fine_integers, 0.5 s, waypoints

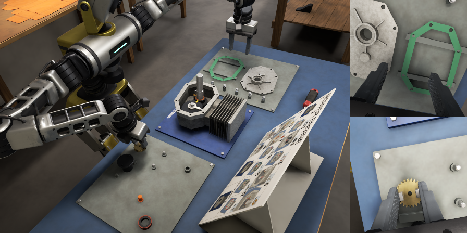R 310 -219 873, 0 28 -96, 100 0 0, 29. L 447 330 955, -1 0 -100, -100 5 1, 60. Base. Camera 770 -687 1577, -40 61 -68, 87 49 -7
31022,-21919,87344,-20661,-20674,-3011,2875,44697,33050,95530,21617,-22724,-35,5965,0,0,0

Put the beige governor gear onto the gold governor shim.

31677,-14068,94406,-24909,-16014,-3668,0,44688,33075,95537,21616,-22723,-33,5965,3,0,0
